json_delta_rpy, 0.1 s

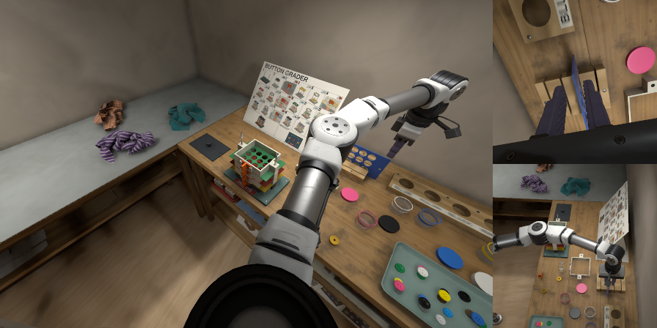R 793 -397 152, 0 0 -100, -84 55 0, 22. Base. Head 10 47. Camera 249 13 593, 67 11 -73, 17 -99 0

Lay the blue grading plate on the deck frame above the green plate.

{"arm": {"position": {"x": 0.3, "y": 0.1, "z": -6.3}}}
